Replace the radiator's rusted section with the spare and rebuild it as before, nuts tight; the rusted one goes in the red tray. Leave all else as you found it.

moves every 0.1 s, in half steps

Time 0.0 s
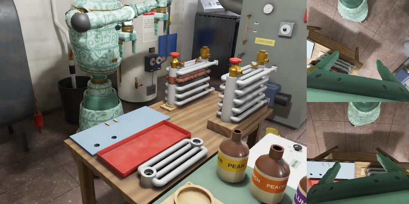C525 R469587604501600500548500588110e421536549 L517567670500600501548499588110e525519741

R498498501500500500460 L498500501500500500460
R508496502500516500460 L501504490494510497460
R523492504500538500460 L505514477485524493460
R534488504500562500468 L509524466477538487464
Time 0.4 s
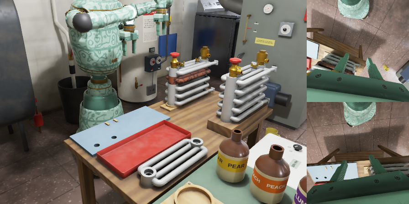C525 R472586604500600500565500576051e423536550 L518570667504600493559504581037e525522741

R541486505500584500500 L510528456469550481500
R540486506500592500500 L509528454466556475500
R535488506500594500500 L508526457468558470500
R532488505499596498500e529516516 L507524458467556465500
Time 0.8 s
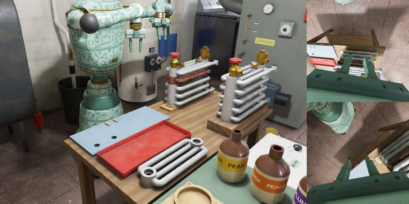C525 R481583605500600500599500516042e430538553 L520576657514593466588504548034e527537744

R532488505499596498500e526518513 L505522459468554463500
R531490506500594500500e526514515 L501522461471550459500
R530490504500596500500e525514516 L499522460472548454500
R529490503499596498500e526514518 L496520463475546450500
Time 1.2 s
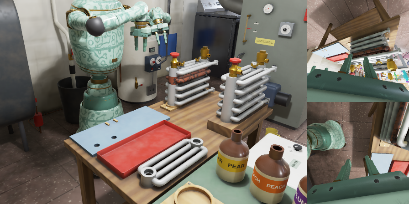C525 R488580606500600500584500445042e436541557 L520581648524577441597480513034e525553748

R527490504499596498500e522514515 L491518466476544447500
R526490506500596500500 L487518468476540443500
R526488506500596500500e519498515 L484518470477536442500
R525490504500594500500e519490515 L478518473478532439500
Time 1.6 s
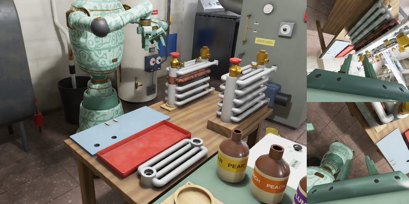C525 R494578607500600501524501403042e441543560 L518586641531554422580441492034e521566752

R527490504498596501500e520492516 L472518474479528436500
R527490504497596499500e518490515 L465520478479524436500
R527490504499596498500e518492515 L458522482480522434500
R527490504499596498500e518492515 L447526486481516433500
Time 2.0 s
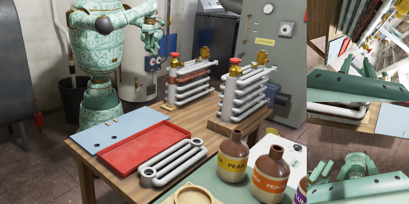C525 R500576608500600500453500412042e445541564 L509591636535525410540409491034e514580754

R530488504500596500500e519484517 L434532488483510432500
R530488504500594500500e519486519 L434530493485506442500
R530488504499596498500e517488518 L441528496488502457500
R532488505499596498500e519486522 L459520500492500473500
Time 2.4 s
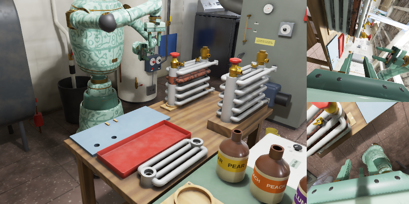C525 R507574609500600500406500466042e449538568 L496598635536502407503400499034e503594753

R534488504500596500500e520488523
R537488505500596500500e524488528
R540486506497594499500e523488530 L500498500
R537484505497582499500e522484531
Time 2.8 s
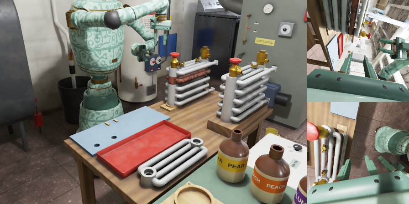C525 R516571610500600500407500536042e454535574 L495598635536500407500400500034e501596753

R531488506500560500500e517484527
R521492505502536499500
R509496500499514498500
hold
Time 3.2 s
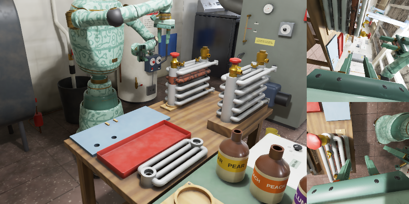C525 R520570610500600500418500557042e457533578 L495598635536500407500400500034e501596753

hold
hold
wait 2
B502498503
B505495507
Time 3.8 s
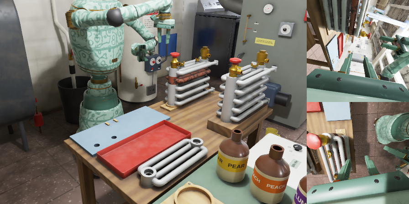C525 R520570611500600500417500556042e457533578 L495598635537500407500400500034e501596753

R500500500 B508493511
B511490515
B515487519
B518485523
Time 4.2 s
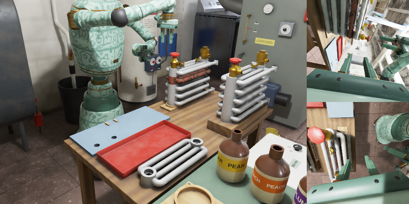C525 R525570610500600500415500552042e464533574 L499598633541500409500400500034e500596751

B520483526
B521481528
B523480530
B525479532
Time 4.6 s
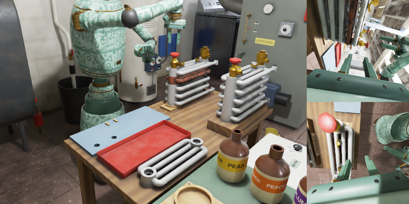C525 R536570609500600500411500545042e478533568 L508598629548500413500400500034e498596747

B526478534
B526477535
B527477535
B526478534
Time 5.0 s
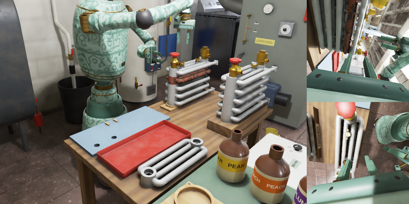C525 R550570609500600500406500534042e500533561 L520598626559500419500400500034e497596742

B525479533
B524479531
B523480529
B520483527
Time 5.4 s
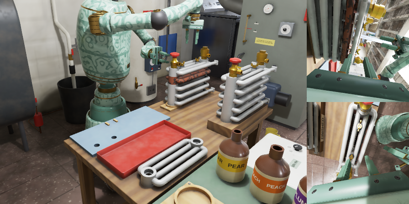C525 R561570610500600500403500526042e512533559 L530598624565500424500400500034e496596738

B518485524
B515487520
B512489516
B509492512
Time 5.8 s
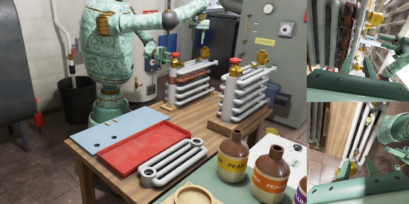C525 R568570612500600500402500519042e523533557 L536598624570500428500400500034e496596736

B506495508
hold
hold
hold
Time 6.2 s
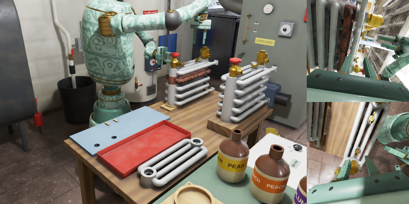C525 R570570612500600500402500518042e526533557 L538598624571500430500400500034e496596735

hold
hold
E494501
E473503
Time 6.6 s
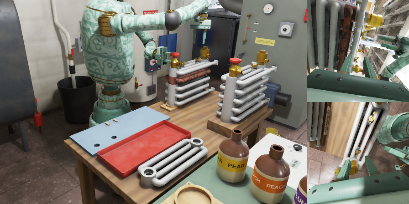C525 R570570612500600500402500518042e526533557 L538598624571500429500400500034e496596735

E442507
E413511
E398513
E403513
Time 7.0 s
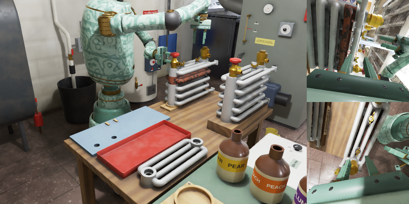C525 R570570612500600500402500518042e526533557 L538598624571500429500400500034e496596735

E428509
hold
hold
hold
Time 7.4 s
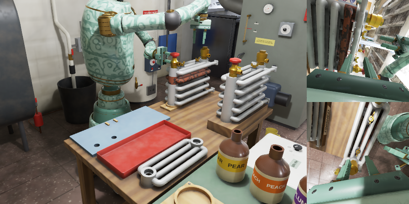C525 R570570612500600500402500518042e526533557 L538598624571500429500400500034e496596735

hold
hold
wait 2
R498512501
R500528503
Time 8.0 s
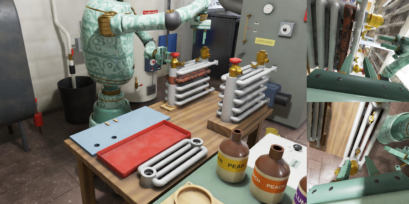C525 R570571612500600500402500518042e526533557 L538598624571500429500400500034e496596735

R502544503
R501556504
R500560507
R502558506
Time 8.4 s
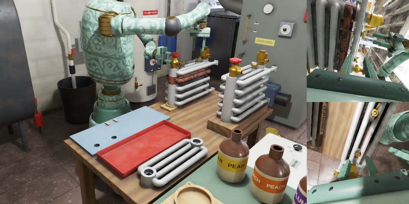C525 R571582613500600500402500518042e526541557 L538598624571500430500400500034e496596735

R501556504
R498550501
R500536500
R500522500
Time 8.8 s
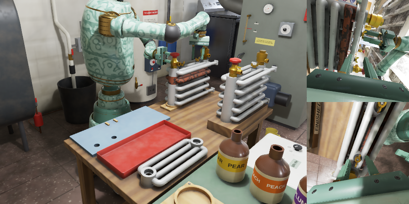C525 R571593614500600500402500518042e526548557 L538598624571500429500400500034e496596735

R498510501
hold
R499500498
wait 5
R498498501
hold
hold
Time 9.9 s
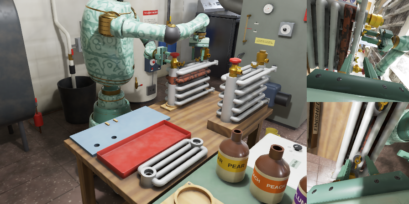C525 R571595614500600500402500518042e526549557 L538598624571500429500400500034e496596735

hold
R499498498500500500460
R499498498500500500460
R500498500500500500469
hold
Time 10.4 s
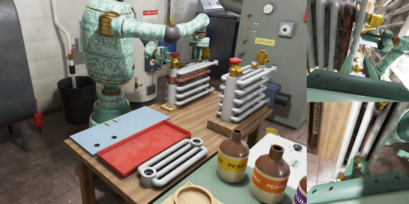C525 R571595614500600500402500519017e526549557 L538598624571500429500400500034e496596735

R498498501500474500500
R498498501500432500500
R498498501500404500500
R498498501500394500500
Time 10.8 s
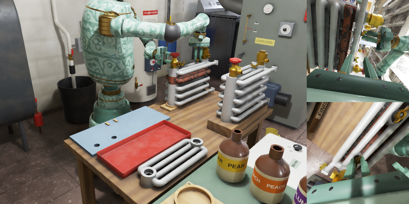C525 R571595614500600500403500476017e526546557 L538598624571500429500400500034e496596735

R498498501500394500500
R498498501500398500500
R498498501501398502500e500488500
R498498501501396502500
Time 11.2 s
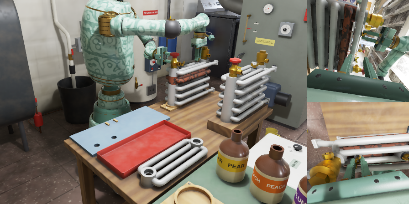C525 R571595614500600500450500413016e526542556 L538598624571500430500400500034e496596735

R498498501500396500500
R498498501500396500500
R498498501501396502500
R498498501501396502500
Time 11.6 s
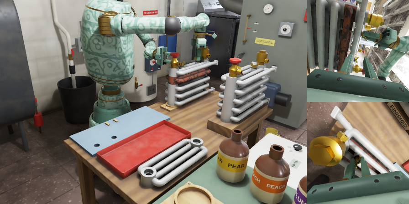C525 R571595614500600500527500404016e526538556 L538598624571500430500400500034e495596735

R498498501500420500500
R498498501500464500500
hold
hold
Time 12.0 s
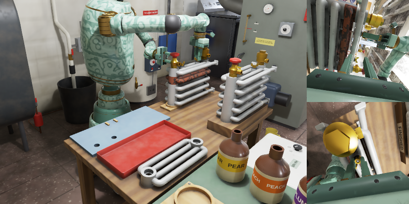C525 R571595614500600500560500420016e526536556 L538598624571500429500400500034e495596735

R498498501500500500532
hold
hold
hold
R500498500
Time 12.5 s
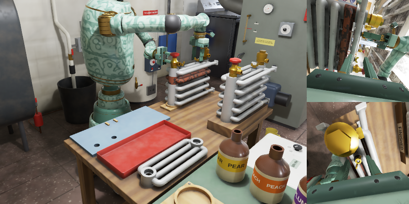C525 R571594614500600500560500420048e526536557 L538598624571500430500400500034e495596735

R500492513
R499484526
R505488536
R507494542
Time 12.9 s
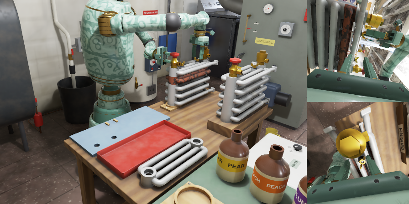C525 R571593619500600500560500420049e527535561 L538598624571500430500400500034e495596735

R490498543
R470498536502500499500
R451498512
R447498483e495508451
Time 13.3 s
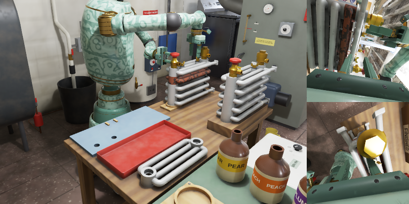C525 R566592626501600500560500420049e527535563 L538598624571500429500400500034e495596735

R457498460
R475500448
R505500451
R532498463
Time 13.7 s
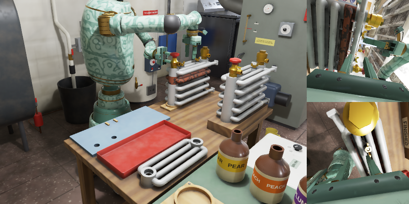C525 R561592616501600501560500420048e525536552 L538598624571500429500400500034e495596735

R549498485
R556498510
R544500534
R528498549
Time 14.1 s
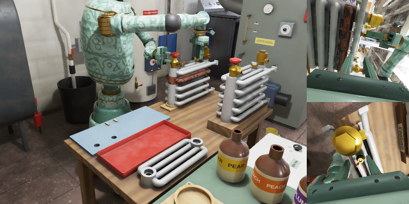C525 R572592617500600500559501420049e526536560 L538598624571500430500400500034e495596735

R498498550
R472498542
R452498519
R444498495
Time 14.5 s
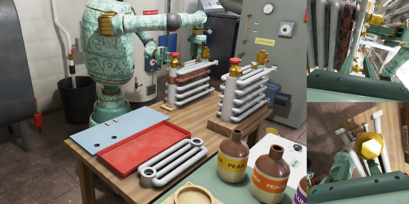C525 R567592625500600500560500420049e527535564 L538598624571500429500400500034e495596735

R450498471
R465498454
R494498449
R522500456
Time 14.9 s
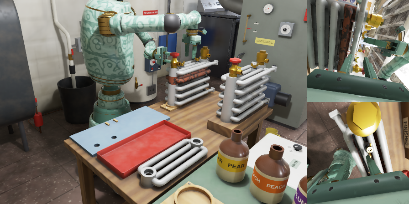C525 R561592617501600501560500420048e525535553 L538598624571500429500400500034e495596735

R542500476
R553498497
R549498525
R538498544
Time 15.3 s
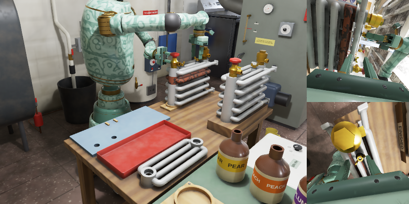C525 R571592616500600500559500420048e526535558 L538598624571500430500400500034e495596735

R509498551
R484498548
R459498529e502508499
R445498507
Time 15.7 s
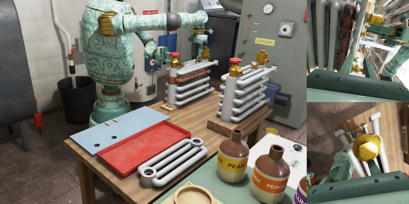C525 R569592625500600500560500420049e527535565 L538598624571500429500400500034e496596735

R447500480
R457498460
R479498450
R508498451
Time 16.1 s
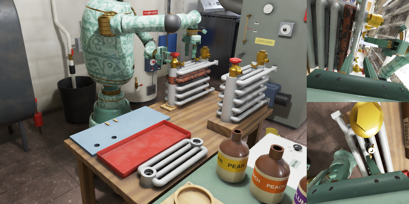C525 R560591618501600501560500420048e525536554 L538598624571500429500400500034e496596735

R534500466
R553500487
R554498514
R545498536
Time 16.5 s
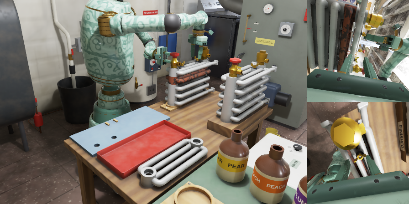C525 R571591616500600500559501420048e527535561 L538598624571500430500400500034e496596735

R521498550
R495498552
R468498534
R454496515
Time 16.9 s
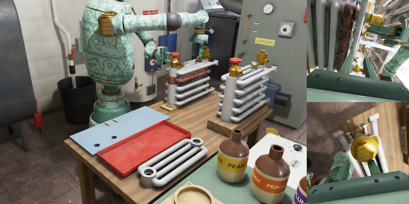C525 R570591625500600500560500420049e527535565 L538598624571500429500400500034e496596735

R470482503
R490470497
R499476498
hold
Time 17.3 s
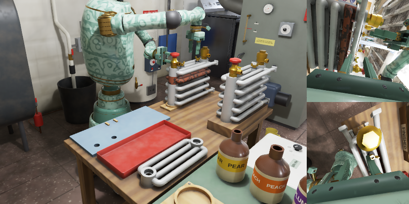C525 R566587625500600500560500420048e527532563 L538598624571500429500400500034e496596735

hold
R499500498
R501500492500506500494
R517502457500540500500
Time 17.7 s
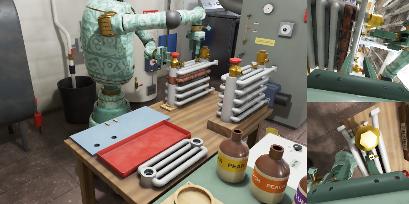C525 R567587623500600500555500416042e527532563 L538598624571500429500400500034e496596735

R531504426500576500500
R523508445500592500500
R507514482500588500500e501528492
R498526501499554498500
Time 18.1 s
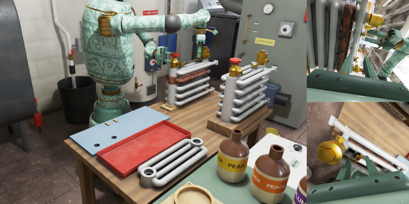C525 R571590614500600501495501400042e526536556 L538598624571500430500400500034e496596735

R498532501499518498500
R499520498
hold
R498498501500500500500
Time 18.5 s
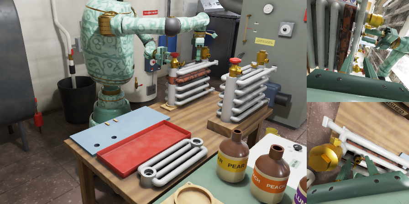C525 R571593614501600500491500400042e526540556 L538598624571500429500400500034e495596735

hold
hold
R500500500500500500460
R500500500500500500460
R498500501500498500463
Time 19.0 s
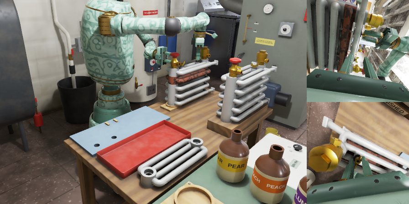C525 R571594614500600500491500400017e526540556 L538598624571500429500400500034e495596735

hold
R498498501500494500500
R498496501500458500500
R498494501500420500500
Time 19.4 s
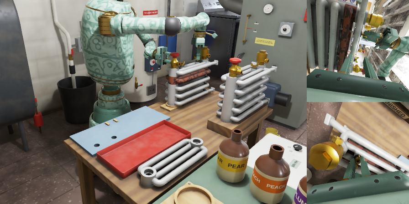C525 R571594614500600500505500400016e526539556 L538598624571500429500400500034e495596735

R498492501500404500500
R498490501501400502500
R498490501501400502500
R498490501500400500500
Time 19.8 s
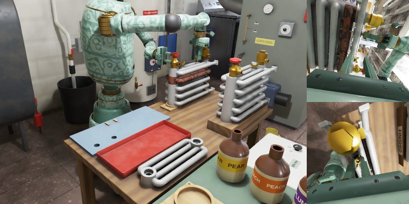C525 R571594614500600500572500430016e526535556 L538598624571500429500400500034e495596735

R498490501500400500500
R498490501500406500500
R498490501500444500500
R497496500501482502500
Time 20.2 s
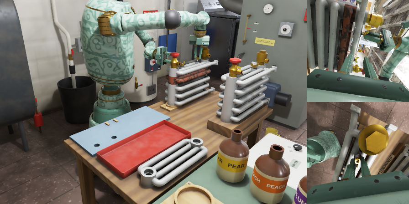C525 R571592614500600500599500486016e526532557 L538598624571500430500400500034e495596735

hold
R500500500500500500500
R500496500
R499474498
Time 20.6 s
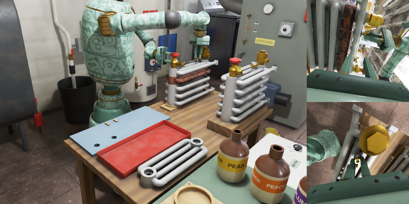C525 R571592614500600500599500487016e526532557 L538598624571500430500400500034e495596735

R498454494
R492456473
R483472445e486490445
R477484411
